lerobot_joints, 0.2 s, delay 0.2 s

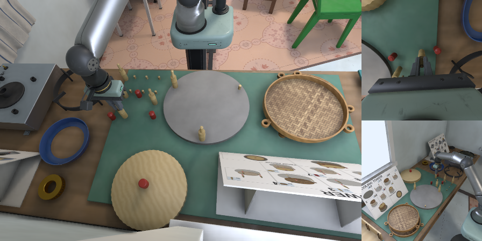R joints 13 39 -10 72 7 69 -24, 623 -204 100, 0 0 -100, 0 -100 0, 9. Torso joints 485. Camera 954 124 668, -45 -15 -88, -11 99 -11
{"j1.pos": 13.3, "j2.pos": 39.1, "j3.pos": -10.0, "j4.pos": 72.4, "j5.pos": 6.8, "j6.pos": 69.0, "j7.pos": -23.6, "grip.pos": 8, "t1.pos": 485.1}

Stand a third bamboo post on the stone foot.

{"j1.pos": 8.4, "j2.pos": 31.5, "j3.pos": -9.9, "j4.pos": 76.0, "j5.pos": 5.4, "j6.pos": 72.9, "j7.pos": -18.5, "grip.pos": 0, "t1.pos": 485.1}
